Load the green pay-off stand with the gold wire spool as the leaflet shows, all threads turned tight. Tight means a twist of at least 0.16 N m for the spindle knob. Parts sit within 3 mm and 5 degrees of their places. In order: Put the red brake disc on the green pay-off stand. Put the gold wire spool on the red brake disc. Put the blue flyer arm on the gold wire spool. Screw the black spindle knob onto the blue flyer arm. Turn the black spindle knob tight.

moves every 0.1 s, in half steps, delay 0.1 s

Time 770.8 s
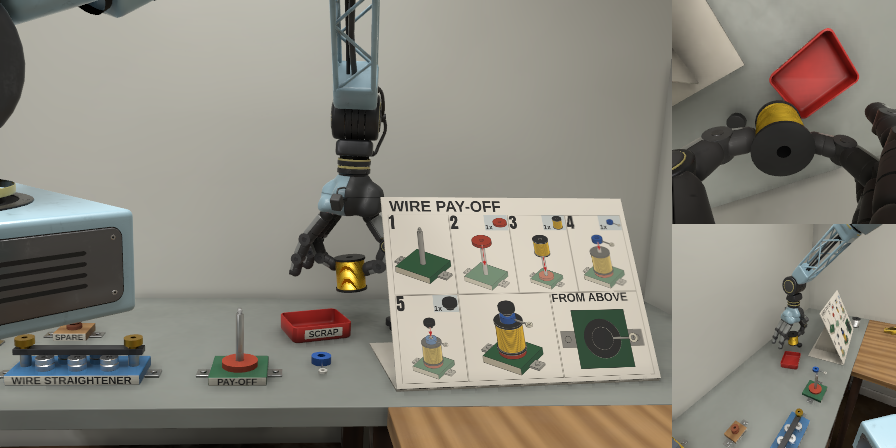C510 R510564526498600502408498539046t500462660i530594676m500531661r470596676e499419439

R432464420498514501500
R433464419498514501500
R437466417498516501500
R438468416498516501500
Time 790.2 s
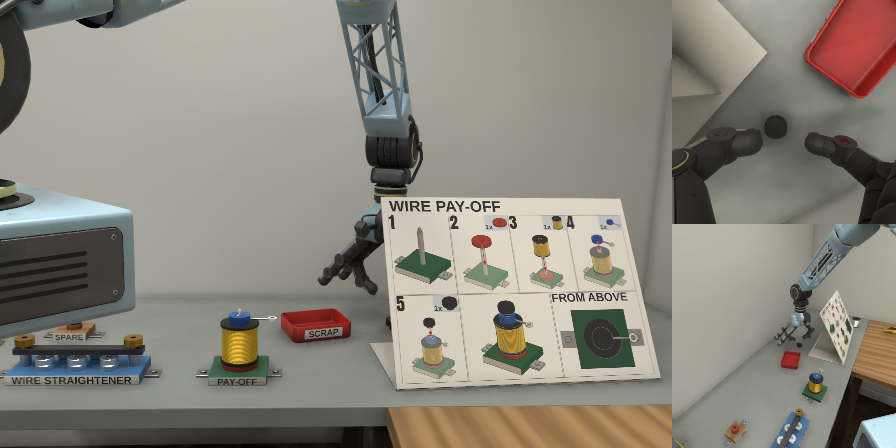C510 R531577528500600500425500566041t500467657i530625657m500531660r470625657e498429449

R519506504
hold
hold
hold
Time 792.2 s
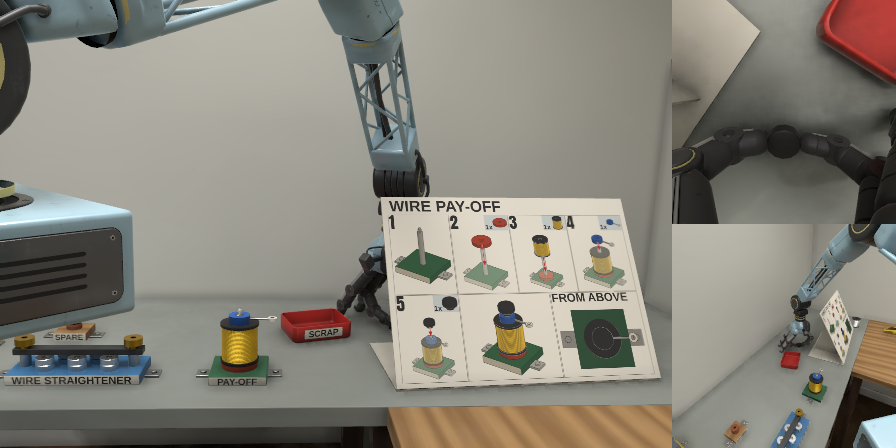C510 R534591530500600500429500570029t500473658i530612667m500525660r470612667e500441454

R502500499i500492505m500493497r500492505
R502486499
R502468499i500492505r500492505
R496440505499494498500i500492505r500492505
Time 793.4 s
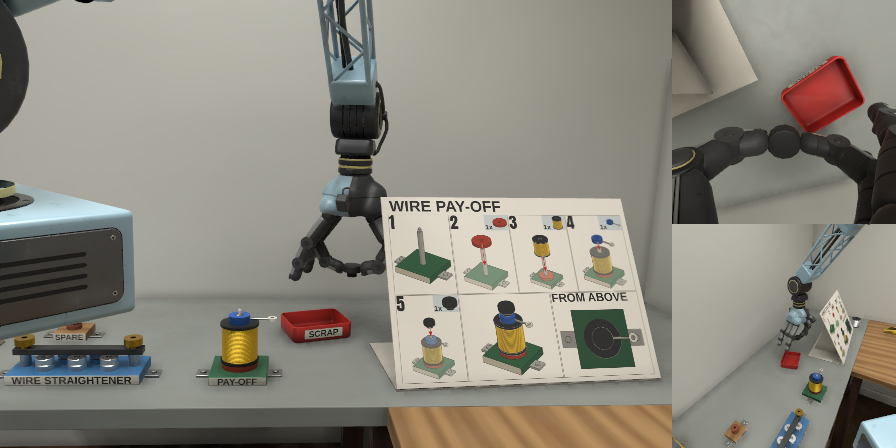C510 R510564518500600501403500525028t500473657i530597676m500525660r470596676e492414441

R407480412498446501500
R409482411498444501500
R411484410498440501500
R414486408498436501500
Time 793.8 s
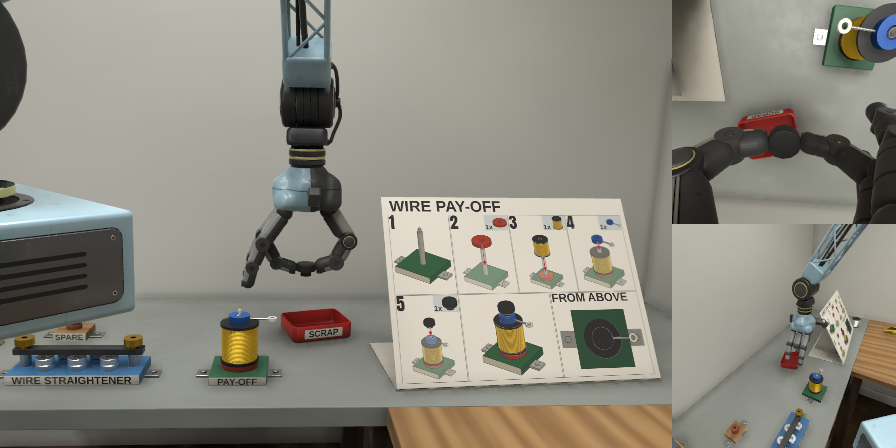C510 R491559500501600501401501484028t500473657i530595677m500525660r470595676e486400430

R417488406498432501500
R427490409498432501500
R436494420498438501500
R454498439497454502500
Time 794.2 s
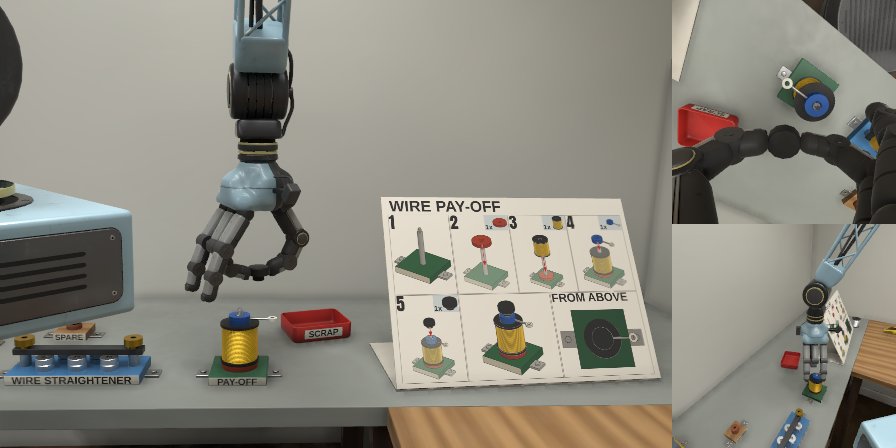C510 R474557481501600501421501439028t500473657i530595677m500525660r470595676e481391420

R471500462498472504500
R488502482499488503500
hold
R500500500498500501500
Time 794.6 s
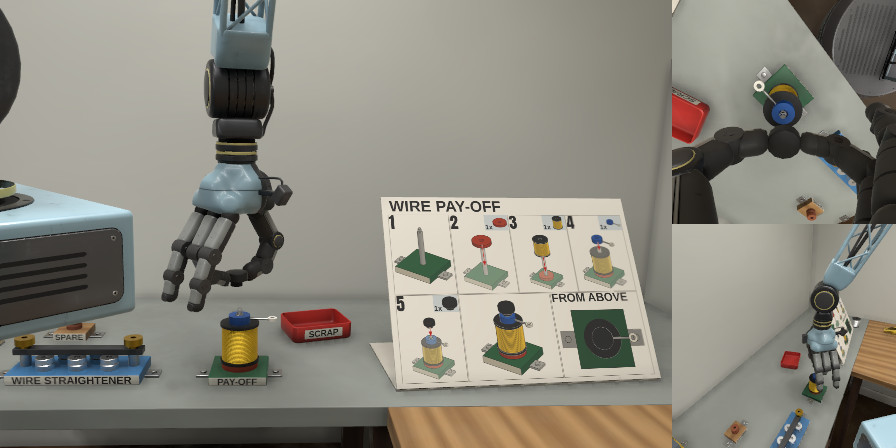C510 R469557473500600501434500425028t500473657i530595677m500525660r470595676e480388416

hold
R500500500
R500502500
R503514498499500498500
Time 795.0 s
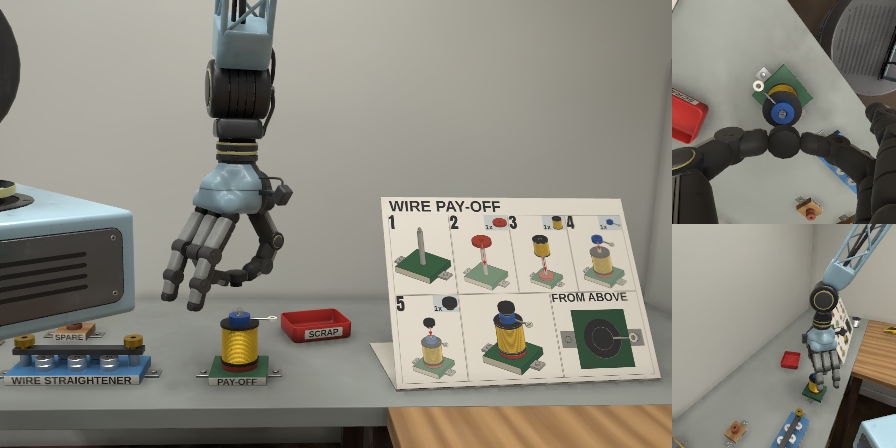C510 R468557473500600500434500425028t500473657i530595677m500525660r470595676e481388416

R508526497500500496500e486508530
R506532498
R503530498
R503522498
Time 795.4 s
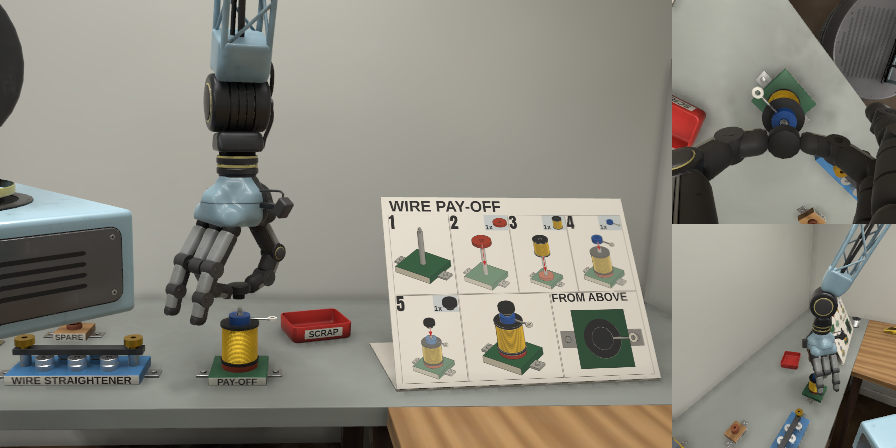C510 R469562473501600499434500425028t500473657i530595677m500525660r470595676e479390421

R502516499
R498512501
R500510500
R500506500
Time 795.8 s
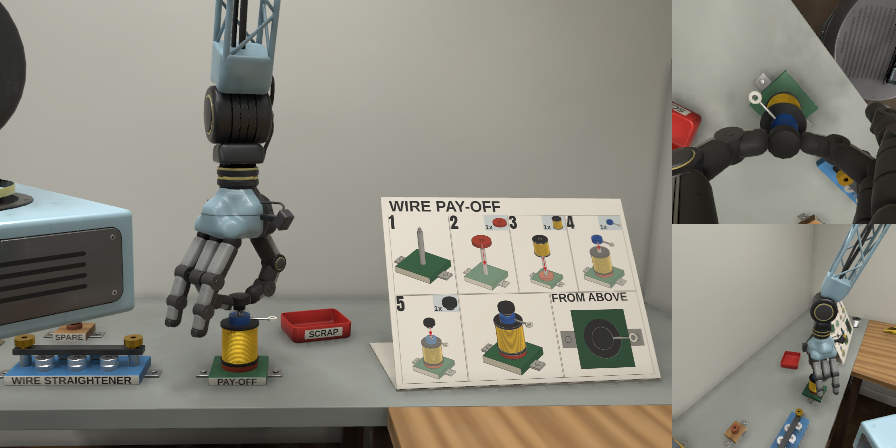C510 R470566473501600499434501425028t500473657i530595677m500525660r470595676e480392425

hold
hold
R500500500500544500500t500506498i500502499m500490497r500502499
R500500500502590499500t500511495i500505497m500482492r500505498
R500500500502610499500t500516492i500504498m500475487r500504498
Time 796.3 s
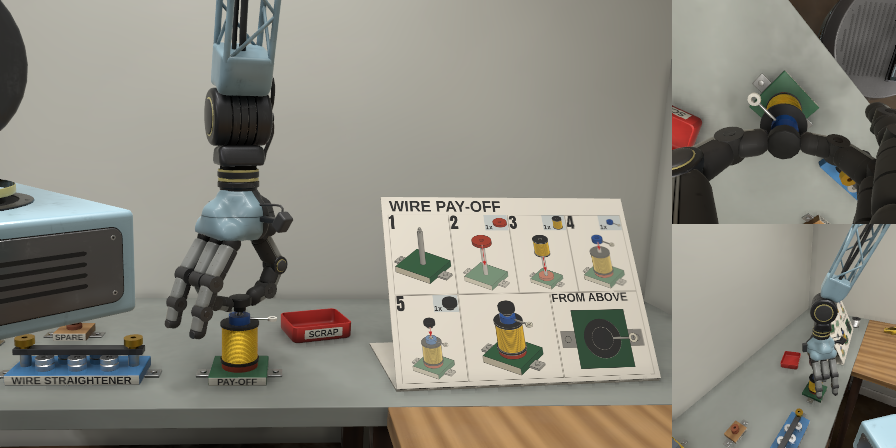C510 R470566473501600499425501434028t500473657i530595677m500525659r470595676e478392426

R500500500502610499500i500500499r500501500
R500500500502610499500t500517492i500498501m500475487r500498501
R500500500502608499500t500516493i500497501m500476488r500497501
R500500500502608499500t500515493i500498501
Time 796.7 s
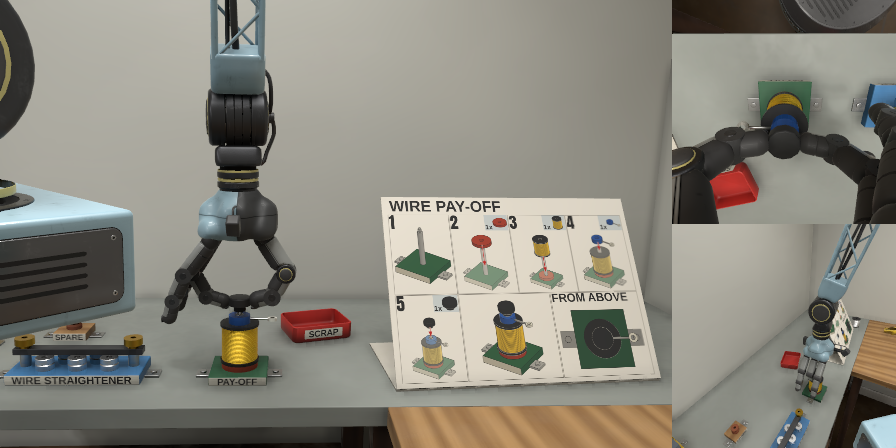C510 R470566473502600500400502509026t500474657i530597675m500524659r470598675e468390430

R500500500502608499500
R500500500501608497500m500477489r500499500
R500500500500610500500t500514493m500478489
R500500500502610499500
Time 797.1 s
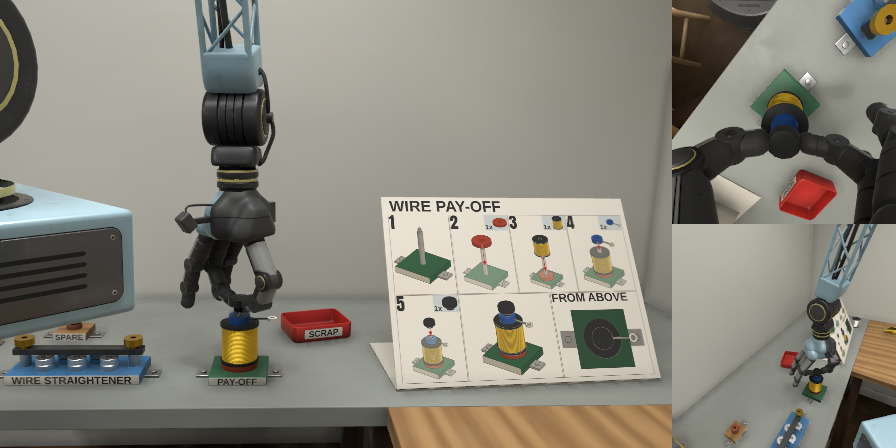C510 R470566473502600500438502578026t500474657i530595676m500524659r470595676e458389434

R500500500502608499500
R500500500502608499500m500478490
R502500499502608499500
R500500500502608499500e451504520
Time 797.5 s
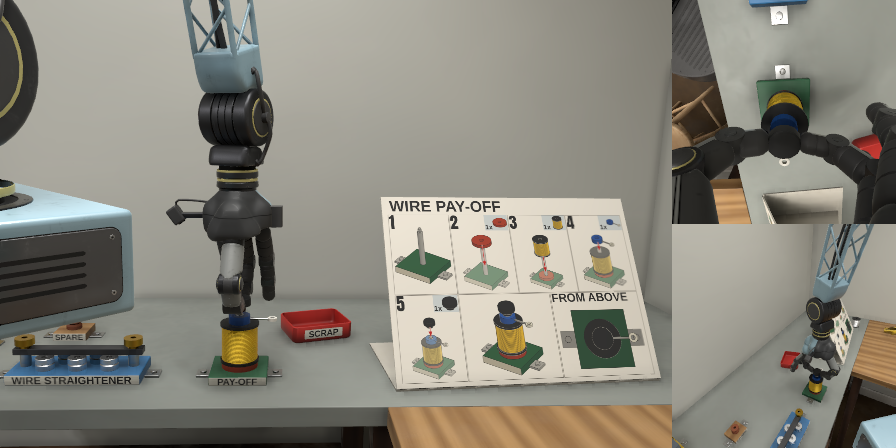C510 R470566473502600499514500599026t500474657i530595676m500524660r470594676e450389438

R500500500502610499500
R502500499502610499500t500513494m500479490
R502500499502608499500
R502500499502608499500
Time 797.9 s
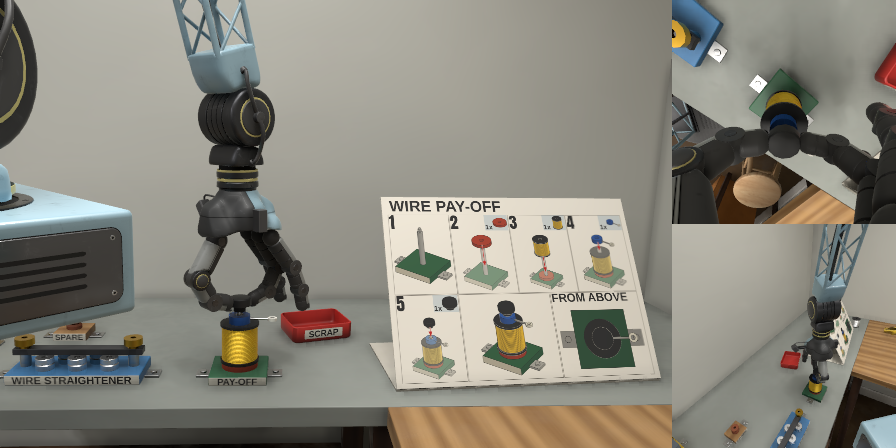C510 R470566473502600499582499557027t500474657i530595676m500524660r470594676e441390441

R502500499502608499500
R502500499502608499500
R502500499502608499500
R502500499502608499500m500480490
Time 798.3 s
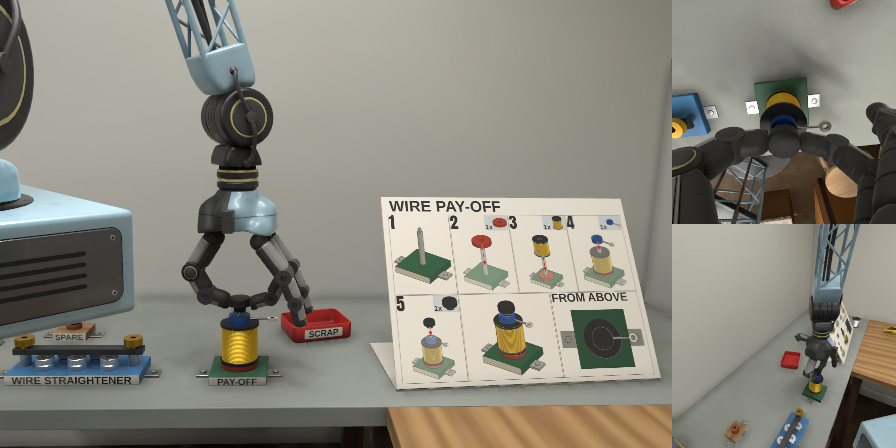C510 R470566473502600499598498480027t500474657i530595676m500524660r470594676e431392445

R502500499502608499500
R502500499502608499500
R502500499502604499500e440524522
R502500499502600499500
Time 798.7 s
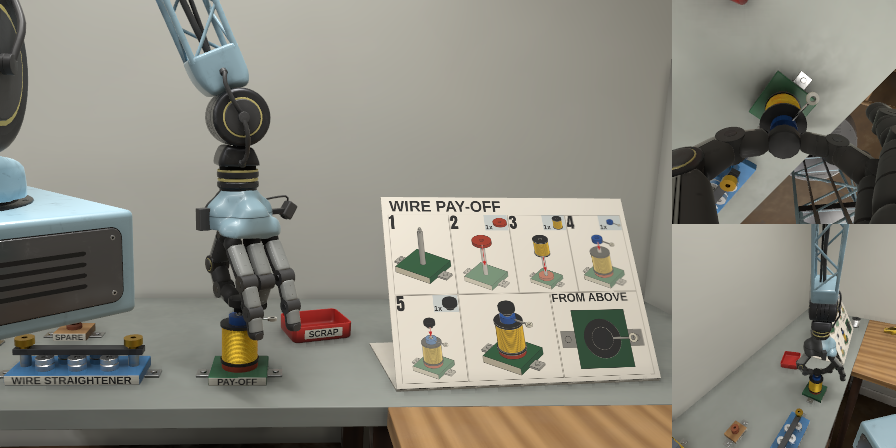C510 R470567473501600499553499415027t500474657i530595676m500524660r470594676e420395449

R502500499502596499500
R502500499502596499500
R502500499502594499500
R502500499502580499500t500507497m500487495
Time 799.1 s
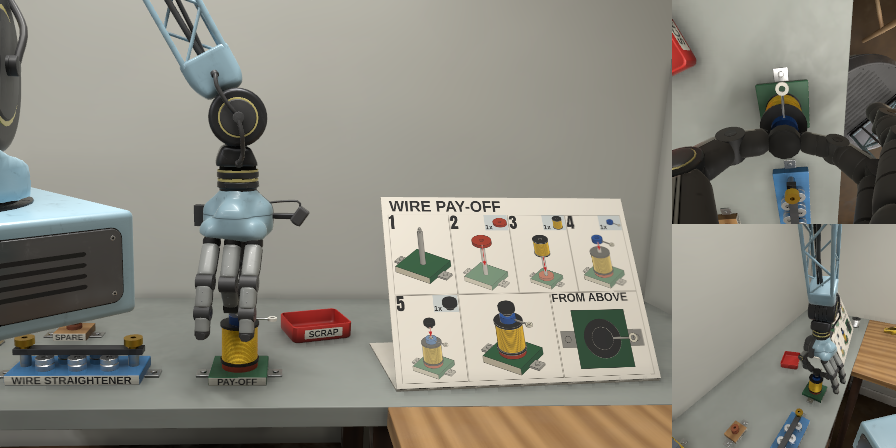C510 R470567473502600500483500402027t500474657i530595676m500524660r470594676e409400453

R502500499500546500500t500501499m500497499
Rt500499500m500499500
Rm500500499
Rt500499500m500500499
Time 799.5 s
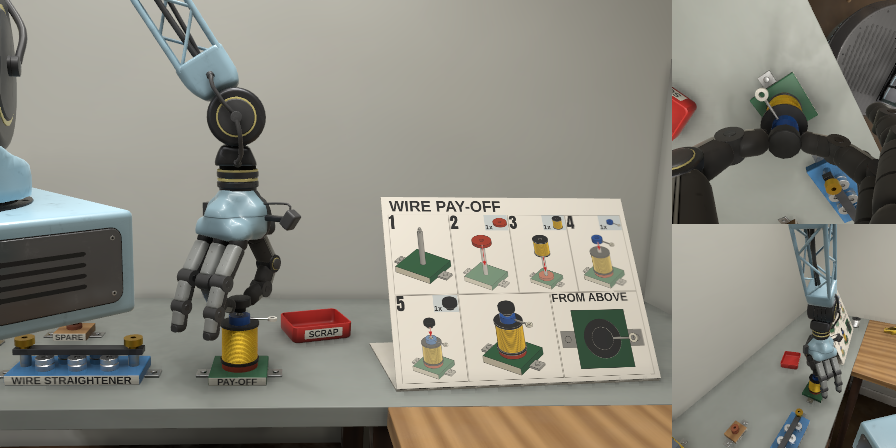C510 R470566473502600499447500415029t500473658i530595676m500526660r470594676e403403455

Rt500499500
Rt500496500i500502499m500503500r500502499
Rt500494500i500514493m500505500r500514493
Ri500520489r500520489
Rt500497500i500519488m500502500r500517490
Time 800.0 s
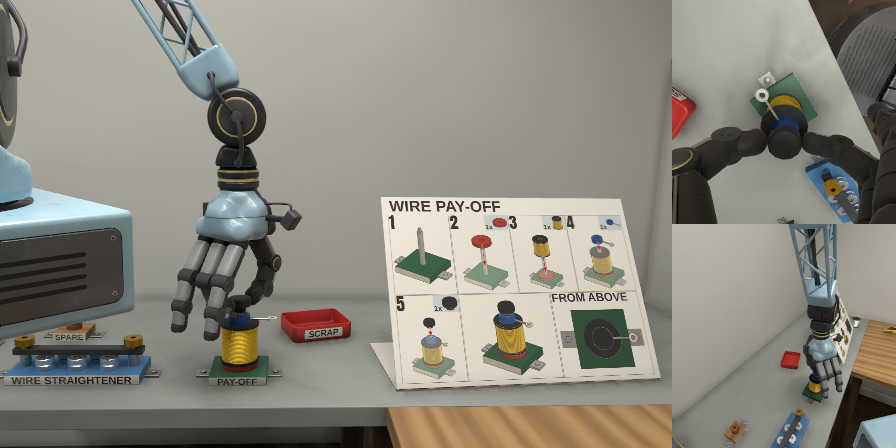C510 R470567473502600499448500415036t500470657i530599674m500529660r470598674e404403455

Rt500499500i500515489r500515490
Ri500511491m500499500r500512491
hold
Ri500504497r500504496
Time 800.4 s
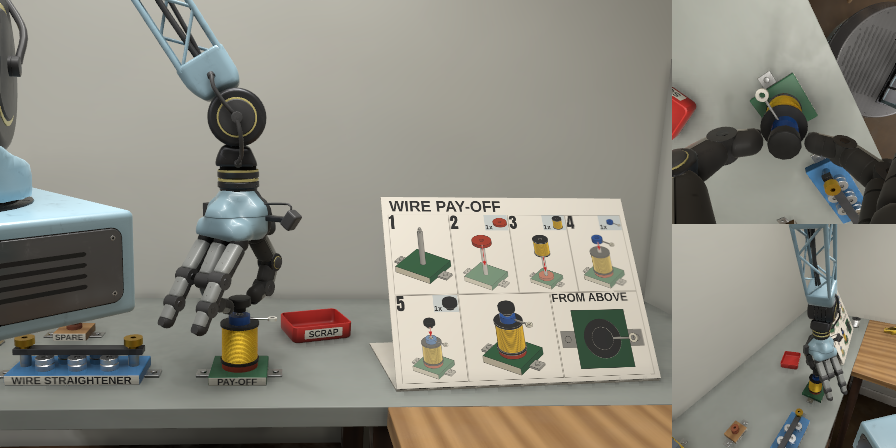C510 R470567473502600499448500415041t500467657i530620661m500531660r470620661e404403455

Ri500502498r500502498
R500500500500494500500
R500500500500480500500r500501499e504496500
R500502500500458500500
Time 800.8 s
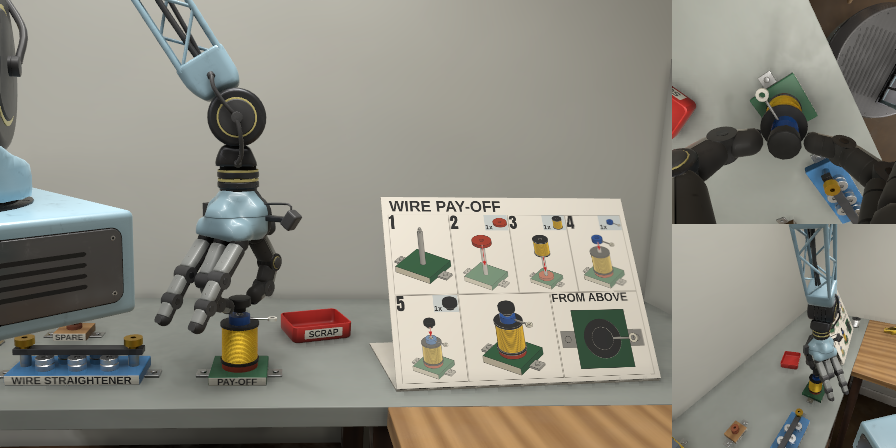C510 R470567473502600499449500414040t500467657i530624658m500530660r470624658e404403455

R500502500498432501500
R502500499498412501500i500501500
R500498500498404501500
R499498498498402501500e546478482
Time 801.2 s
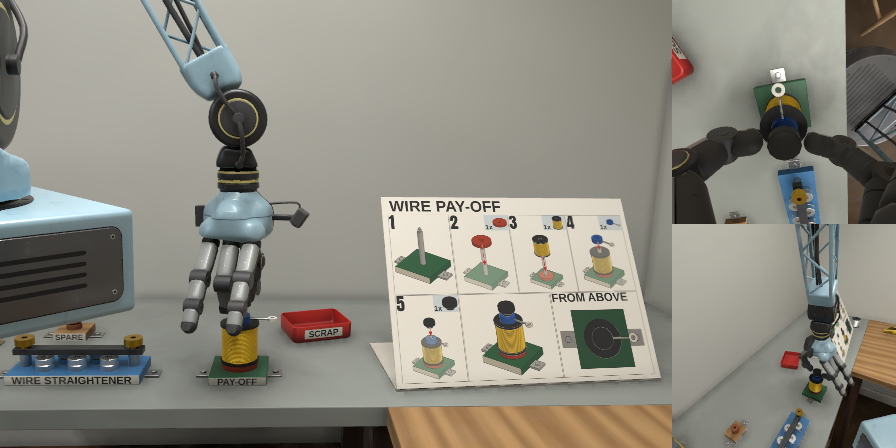C510 R470567473502600499493499400040t500467657i530625657m500530660r470624657e410400454

R500500500498398501500
R500500500498396501500
R502500499498394501500
R500498500498392501500
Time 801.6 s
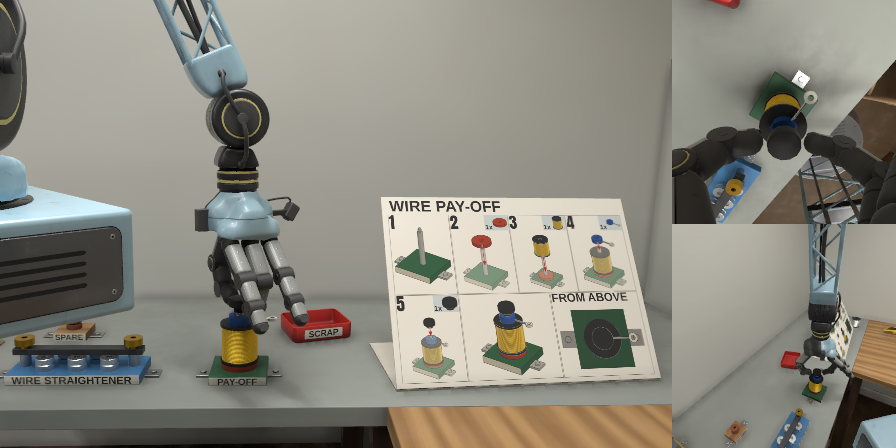C510 R470567473502600499563498423040t500467657i530625657m500530660r470624657e421395450

R500498500498392501500
R500500500498392501500
R499500498498392501500
R500500500498390501500
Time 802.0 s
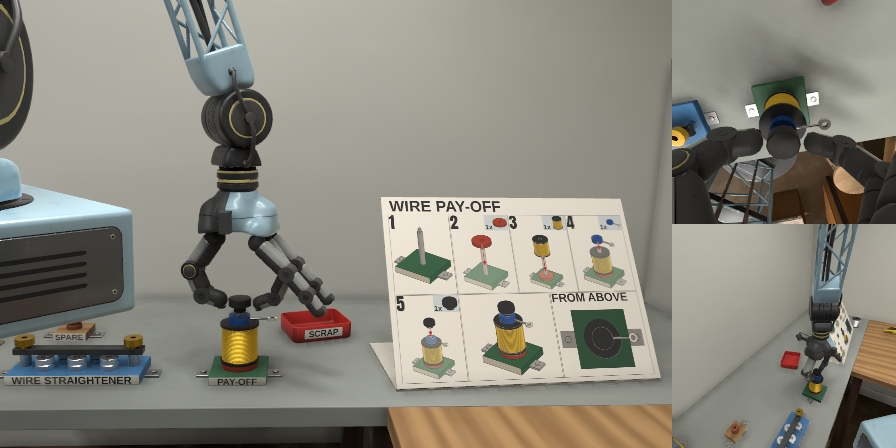C510 R470567473502600499600498492040t500467657i530625657m500530660r470624657e432392445

R500498500498390501500
R502500499498392501500
R501500497497392502500
R500500500497392502500
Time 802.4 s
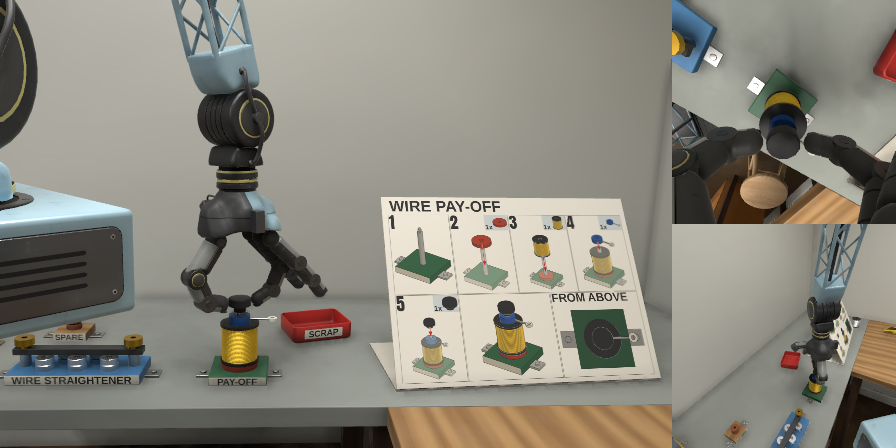C510 R470567473502600500574499568040t500467657i530625657m500530660r470624657e442390441

R500500500498392501500
R500500500498390501500e535498484
R500500500498390501500
R500500500498392501500
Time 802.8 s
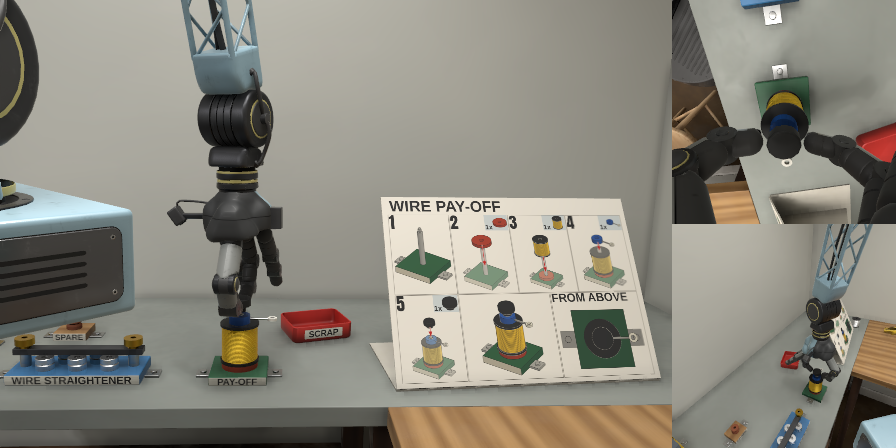C510 R470567473502600499501501600040t500467657i530625657m500530660r470624657e451389438

R502500499498392501500
R502498499498392501500
R500500500498392501500
R500500500498392501500
